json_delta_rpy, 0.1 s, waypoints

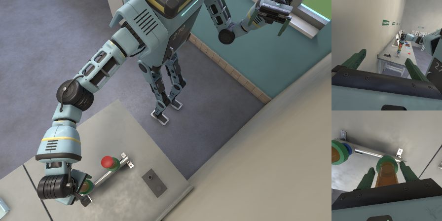R 177 -827 138, 0 0 -100, 29 -96 0, 70. L 412 82 432, 7 -100 -7, -99 -6 -9, 110. Base. Camera 443 -631 941, -23 33 -92, 80 60 1

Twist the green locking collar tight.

{"right": {"position": {"x": -0.5, "y": -0.2, "z": -0.2}, "rotation": {"roll": -0.4, "pitch": 0.2, "yaw": 38.3}}, "left": {"position": {"x": 0.2, "y": 0.0, "z": -0.2}}}
